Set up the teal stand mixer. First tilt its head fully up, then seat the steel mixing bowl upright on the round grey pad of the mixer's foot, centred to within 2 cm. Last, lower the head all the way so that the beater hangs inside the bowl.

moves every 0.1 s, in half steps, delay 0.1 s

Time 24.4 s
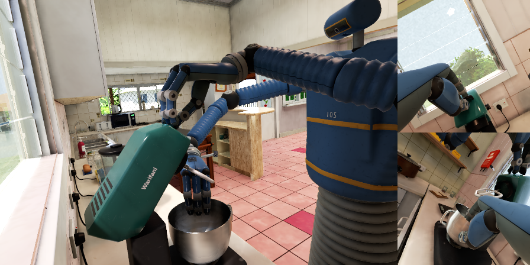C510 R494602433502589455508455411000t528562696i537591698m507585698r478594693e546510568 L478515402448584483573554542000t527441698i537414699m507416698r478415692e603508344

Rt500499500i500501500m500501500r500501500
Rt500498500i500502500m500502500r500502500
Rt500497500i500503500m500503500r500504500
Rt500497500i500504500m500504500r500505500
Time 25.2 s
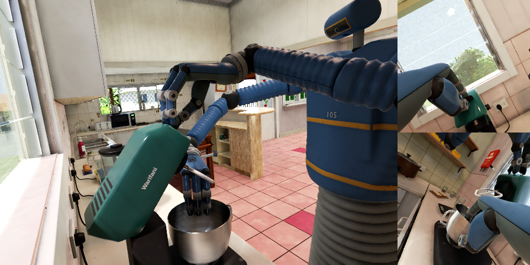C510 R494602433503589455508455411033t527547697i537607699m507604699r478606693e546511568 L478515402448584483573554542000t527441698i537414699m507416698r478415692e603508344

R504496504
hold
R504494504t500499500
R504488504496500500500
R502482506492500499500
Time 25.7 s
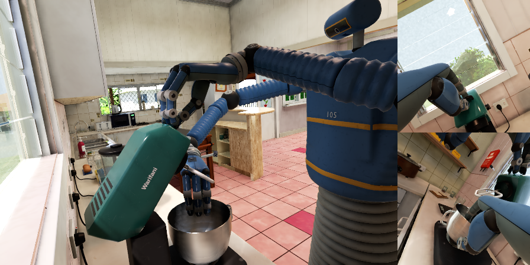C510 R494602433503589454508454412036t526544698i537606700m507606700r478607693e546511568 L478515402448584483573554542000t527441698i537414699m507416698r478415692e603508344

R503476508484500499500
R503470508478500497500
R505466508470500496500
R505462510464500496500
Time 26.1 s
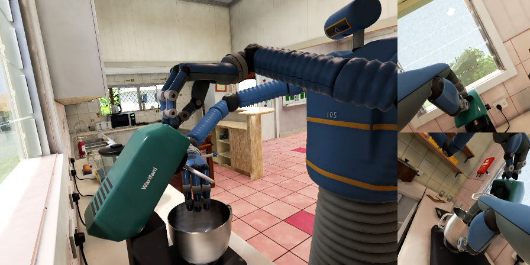C510 R494596433504581442508441419037t526544698i537606700m507606700r478607693e548517573 L478515402448584483573554542000t527441698i537414699m507416698r478415692e603508344

R501456522464500496500
R498452536466500496500 Le493510511
R494452567476500498500 L513484507498498504500
R494458591 L523492514497498508500
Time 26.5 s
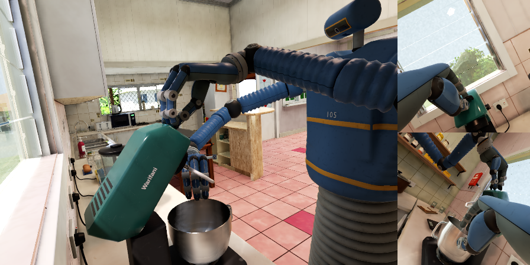C510 R493589438505570428507428431037t526544698i537606700m507606700r478607693e551526582 L478515402448583482573554542000t527440698i537414699m507416698r478415692e603510344

R493464611 L544510527491500517500
R496468613e509492551 L567530542487500521500
R497472604500498498500 L588552554484502525500
R500474588 L594568558482500527500e514570505
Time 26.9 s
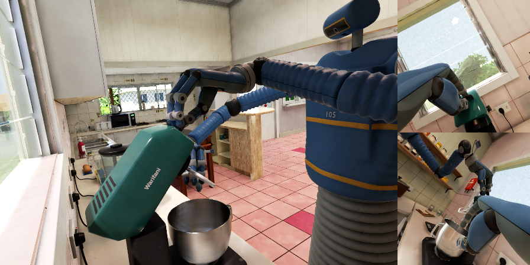C510 R491584457504568427507427432037t526543698i537606700m507606700r478607693e555523597 L486521406438575477565566538000t527438697i537412700m507415699r478414693e606516342

R498480562 L592578556480500529500e515576511
R501486540 L586586552480500529500e513578517
L581592549480500527500e513576521
R503496508 L575600547482500525500e512576525
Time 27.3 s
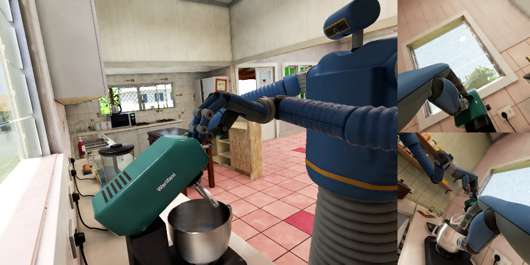C510 R490581466505568427506427432037t526543698i537606700m507606700r478607693e556521603 L498535414424556468549583528000t527438697i537412700m507415699r478414693e610529344

L569604543482500525500e512576529
L563606538484502523500e512574531
R504496500 L552600533485502521500
L544590527487502517500
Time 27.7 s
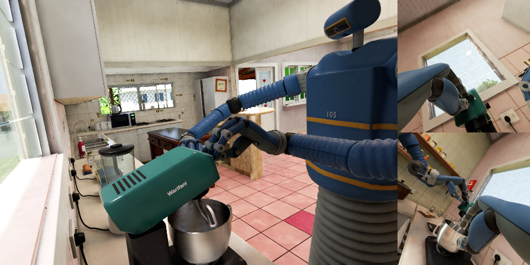C510 R490581466505568427507427432037t526543698i537606700m507606700r478607693e556521602 L507552419415537462532593517000t527438697i537412700m507415699r478414693e613542348

L534576522489500513500e508548530
L527564518493500509500e516552525
L523552514494502506500e521552521
L521546513496502504500e523548516
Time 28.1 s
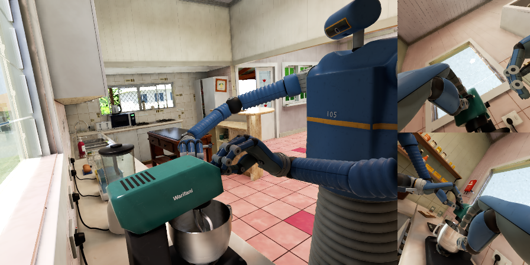C510 R491581466505568427507427432037t526543698i537606700m507606700r478607693e556521602 L510563421412524459522597510000t527438697i537412700m507415699r477414693e615551353

L519538511496502504500
L517532511498502502500
L515522509
hold
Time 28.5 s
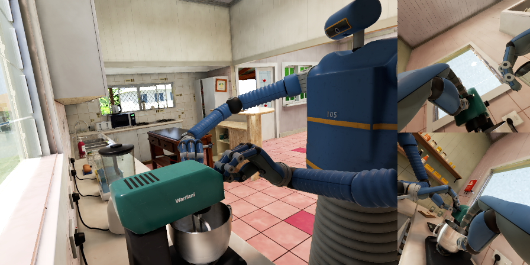C510 R490581466505568427506427432037t526543698i537606700m507606700r478607693e556521602 L511568422411521459519598508000t527438697i537412700m507415699r477414693e617555354

hold
hold
hold
L511506507t502478492i500513495m500504498r501502499
L508502505504502496500t501492497i500504498m500501499r500501500
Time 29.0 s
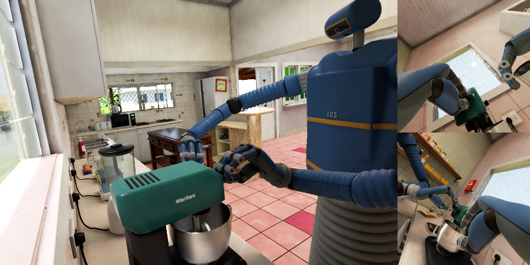C510 R490581466505568427506427432037t526543698i537606700m507606700r478607693e556521601 L511568422411521459519598508000t527438697i537412700m507415699r477414693e617555354

L508500505t500501500i500499500m500499500r500499500
L510496505
L517498509t500500499i500498500m500498500r500498500e506508502
L527502512t501500499i500497500m500497500r500497500e518522503
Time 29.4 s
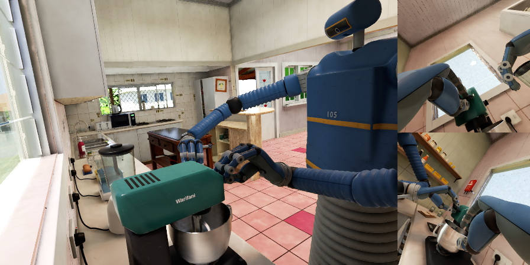C510 R490581466505568427506427432037t526543698i537606700m507606700r478607693e556521601 L511567422411523460521597510004t527443698i537411700m507414699r478413693e617555354

L547504515500504498500t501504499i500492500m500490500r500490500e536530494
R504496500 L569504511500510498500t500514500i500481501m500477502r500483500e545520477
L588506496500522498500t499524500i500479500m501481499r500476501e560494442
L595504478500530500500t499526500i500478500m500482499r500474501e572468413
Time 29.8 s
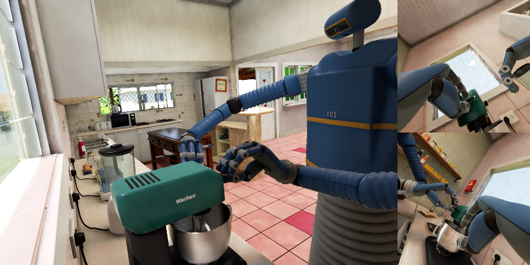C510 R491581467505568427507427432037t526543698i537606700m507606700r478607693e556521601 L521567425409524465522597509039t527458698i537393700m507393700r477394693e625558350

L587508458500532500500t500516500i500484500m500484500r501484500
L573506449500526500500i500491500r500491500
L549506457500518500500r500497500
L530504470500510500500
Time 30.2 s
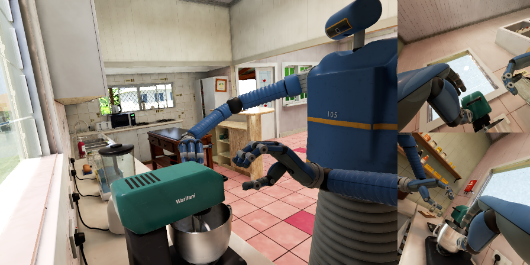C510 R491581466505568427506427432037t526543698i537606700m507606700r478607693e556521601 L534567418405524482523597505070t527474698i537378700m507377700r478377694e639549333

L513504485
hold
hold
hold
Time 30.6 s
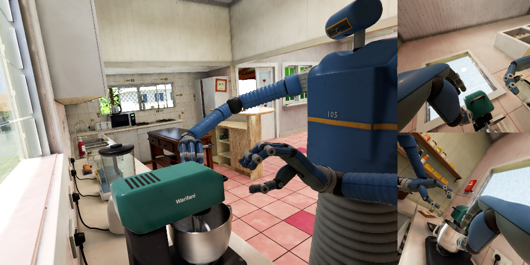C510 R490581466505568427506427432037t526543698i537606700m507606700r478607693e556521601 L535567416404524484523597504070t527474698i537378700m507377700r478376694e641547331

hold
hold
L504498500
L506498500
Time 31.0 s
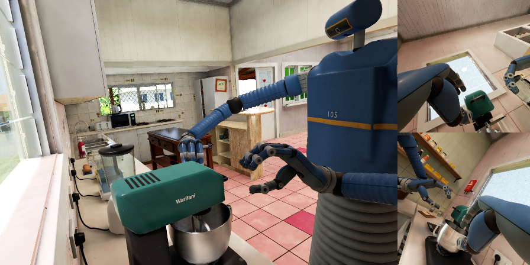C510 R491581466505568427507427432037t526543698i537606700m507606700r478607693e556521601 L536568416404524483523597504070t527474698i537378700m507377700r478376694e641547331

L506496500
L506496502
hold
hold
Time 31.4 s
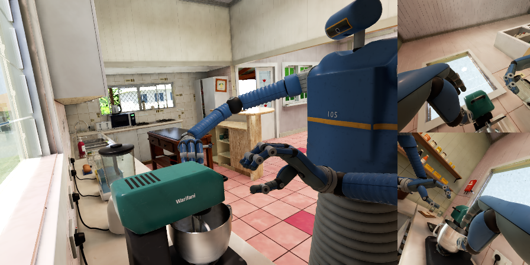C510 R491581466505568427506427432037t526543698i537606700m507606700r478607693e556521601 L536568416404524483524597504070t527474698i537378700m507377700r478376694e641547331

hold
hold
hold
hold
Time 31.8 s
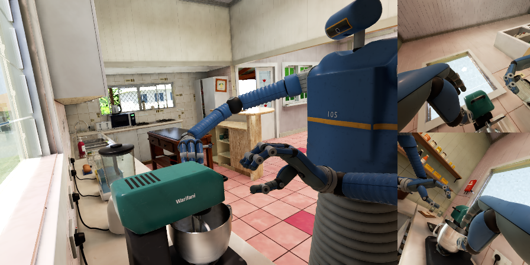C510 R490581466505568427506427432037t526543698i537606700m507606700r478607693e556521601 L536568416404524483524597504070t527474698i537378700m507377700r478376694e641547331

hold
hold
hold
hold
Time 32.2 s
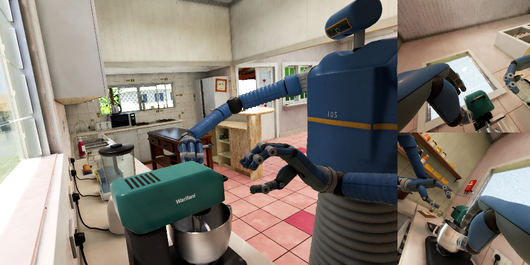C510 R490581466505568427506427432037t526543698i537606700m507606700r478607693e556521601 L536568416404524483524597504070t527474698i537378700m507377700r478376694e641547331

done
